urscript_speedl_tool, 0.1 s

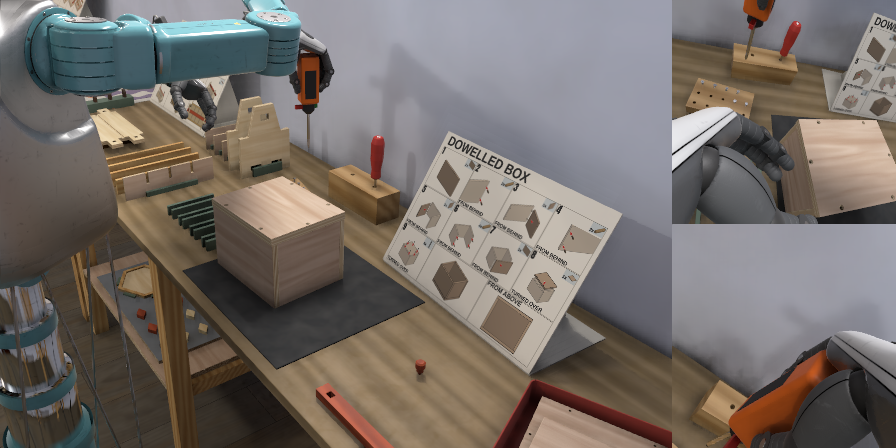R -54 438 1451, 2 100 -1, 88 -2 47, 36, tips 16 20 124, 21 73 125, 5 69 126. L -275 454 1276, 28 52 -80, -65 -52 -56, 45, tips 15 -16 124, 21 -77 125, 4 -77 125. Base. Camera 739, 1 48 88, 100 -1 0

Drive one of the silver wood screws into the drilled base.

speedl(in_tool([0.007, -0.005, 0.217, 0.00, 0.00, 0.00]), a=5) # right
rq_move(199) # right
set_thumb([0.000, 0.000, 0.000]) # right
set_index([0.000, 0.000, 0.000]) # right
set_middle([0.000, 0.000, 0.000]) # right
speedl(in_tool([0.000, 0.000, 0.000, 0.00, 0.00, 0.00]), a=5) # left
rq_move(135) # left
set_thumb([0.000, 0.000, 0.000]) # left
set_index([0.000, 0.000, 0.000]) # left
set_middle([0.000, 0.000, 0.000]) # left
set_base([0.000, 0.000, 0.00])
